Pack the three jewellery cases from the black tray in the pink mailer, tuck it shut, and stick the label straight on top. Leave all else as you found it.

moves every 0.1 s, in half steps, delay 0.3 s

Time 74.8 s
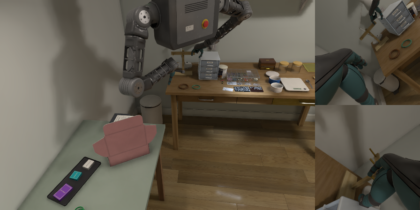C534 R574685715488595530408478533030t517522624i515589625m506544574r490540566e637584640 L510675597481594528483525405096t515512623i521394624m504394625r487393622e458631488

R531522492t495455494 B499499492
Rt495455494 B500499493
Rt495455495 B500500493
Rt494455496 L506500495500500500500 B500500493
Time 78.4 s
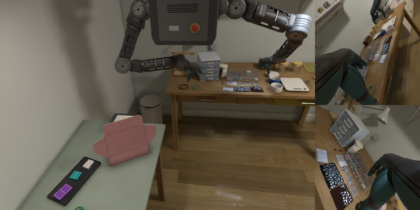C534 R687687620516595527467479592048t515504625i515590625m506544574r490540566e669584528 L554675595509594532416525451096t515512623i521394624m504394625r487393622e437631563

B500500468
B500500478
B500500488
hold
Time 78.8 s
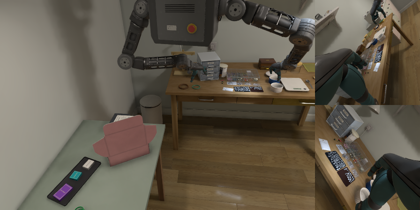C534 R696687597520595525480479596048t515504625i515590625m506544574r490540566e664584508 L561675592514594531410525464096t515512623i521394624m504394625r487393622e440631577

B500500496
B500500490
B500500483
B500500477
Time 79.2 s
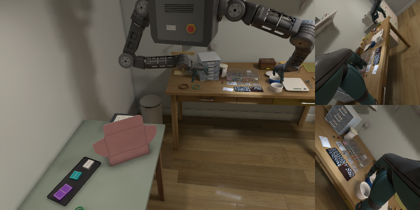C534 R697687592521595524483479596048t515504625i515590625m506544574r490540566e662584502 L562675591515594530409525467096t515512623i521394624m504394625r487393622e441631581

B500500472
B500500466
B500500461
B500500455
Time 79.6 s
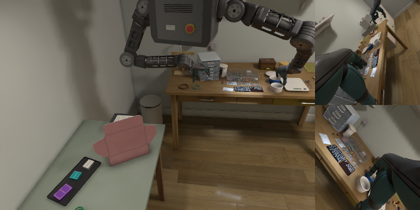C534 R699687583522595523489479597048t515504625i515590625m506544574r490540566e660584496 L564675589516594529407525472096t515512623i521394624m504394625r487393622e443631585

B500500450
B500500446
B500500442
B500500437
